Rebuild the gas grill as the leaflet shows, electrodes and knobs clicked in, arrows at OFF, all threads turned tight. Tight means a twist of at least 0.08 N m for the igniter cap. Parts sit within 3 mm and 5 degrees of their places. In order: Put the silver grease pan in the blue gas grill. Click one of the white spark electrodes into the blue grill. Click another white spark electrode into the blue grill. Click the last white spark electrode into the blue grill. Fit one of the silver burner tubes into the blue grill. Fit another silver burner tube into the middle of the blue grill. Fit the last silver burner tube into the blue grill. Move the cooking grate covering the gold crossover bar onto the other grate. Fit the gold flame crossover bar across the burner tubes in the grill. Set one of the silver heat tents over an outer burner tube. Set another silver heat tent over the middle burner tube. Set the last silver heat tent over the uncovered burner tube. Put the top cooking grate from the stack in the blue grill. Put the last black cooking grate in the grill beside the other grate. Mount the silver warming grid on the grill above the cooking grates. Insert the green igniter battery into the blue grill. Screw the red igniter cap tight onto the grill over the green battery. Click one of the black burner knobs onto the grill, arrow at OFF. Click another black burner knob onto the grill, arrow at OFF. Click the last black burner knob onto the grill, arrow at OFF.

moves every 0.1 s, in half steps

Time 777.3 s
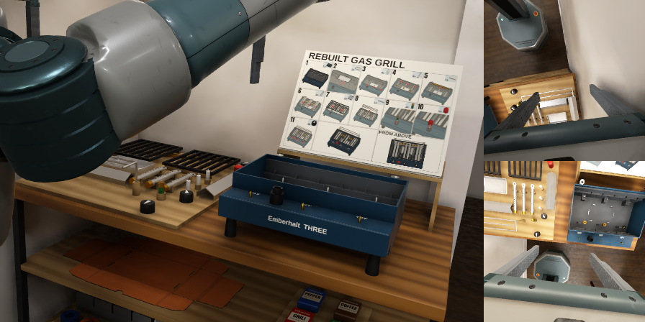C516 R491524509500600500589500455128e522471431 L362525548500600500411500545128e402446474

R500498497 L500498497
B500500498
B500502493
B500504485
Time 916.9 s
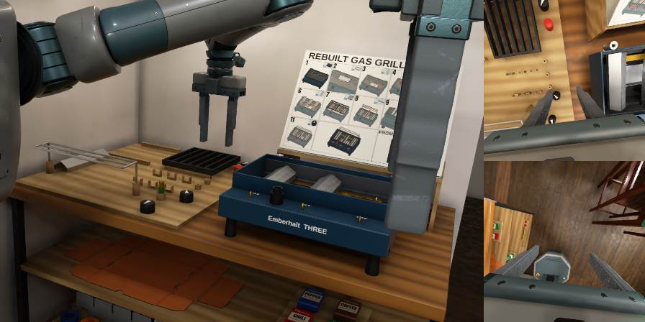C516 R532524338500600500471500404128e460471294 L484571556501600500591499458062e512479481

L374498561
L373498563
L372496561
L372498561
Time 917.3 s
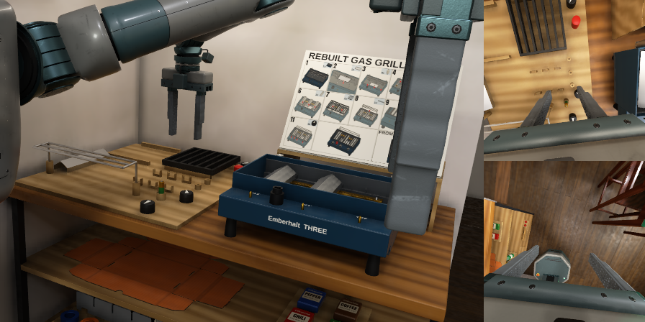C516 R532524338500600500471500404128e460471294 L463571568501600501591499458066e505477500

L373498560
L374498561
L374498561
L374498561
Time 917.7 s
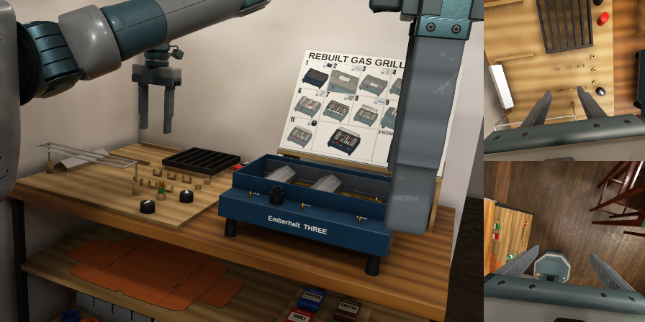C516 R532524338500600500471500404128e460471294 L441571579501600500591499458066e495477520

L373498560
L373498560
L374498561
L374498561501500501500
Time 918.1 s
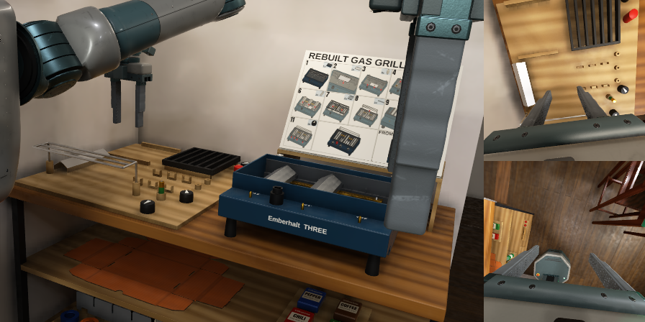C516 R532524338500600500471500404128e460471294 L420571590501600500591499458066e481481537

L374500561
L376510560
L377526559
L389548553
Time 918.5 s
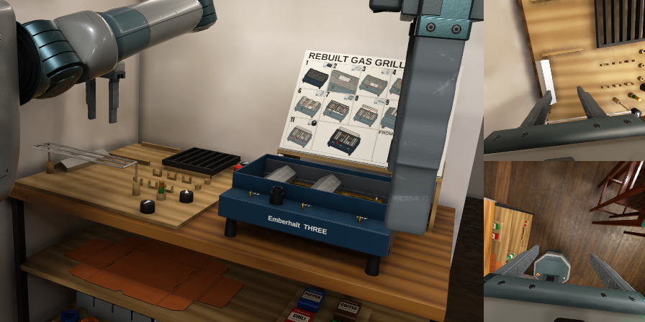C516 R532524338500600500471500404128e460471294 L399573601501600500591499458066e465490552

L405572544501500501500
L432586534
L458586520501500501500
L480574509
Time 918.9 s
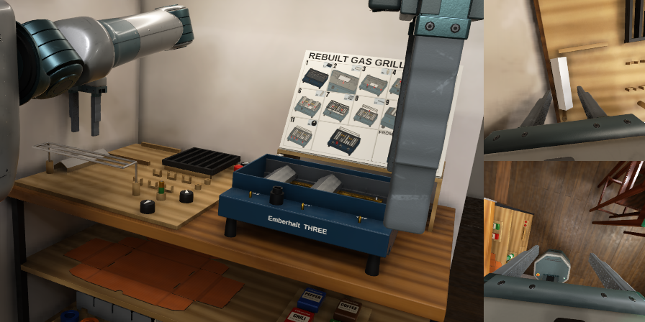C516 R532524338500600500471500404128e460472294 L385587608500600500591500458066e453502561

L493554501
L497534500
hold
hold
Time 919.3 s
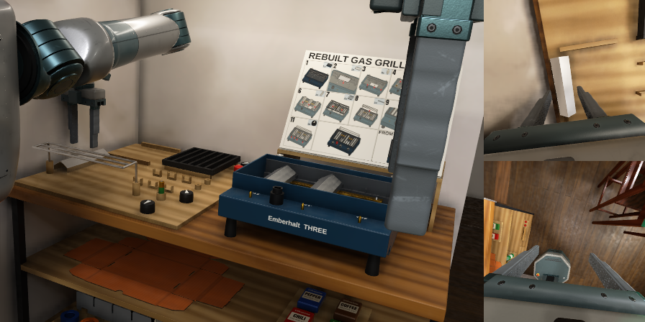C516 R532524338500600500471500404128e460472294 L385595608500600500591500458066e451504562

hold
hold
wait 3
L494516497
L494536494
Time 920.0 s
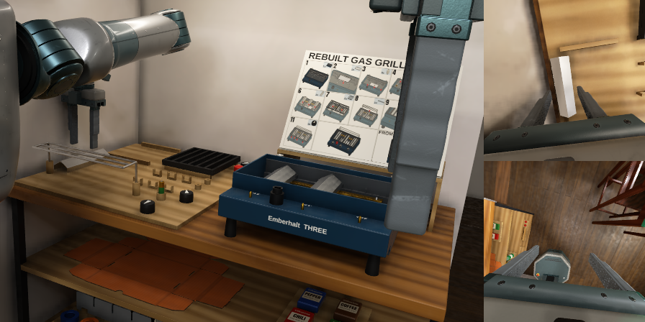C516 R532524338500600500471500404128e460471294 L385595608500600500591500458066e451504562

L494554494
L497558497
L499552499
L499538499
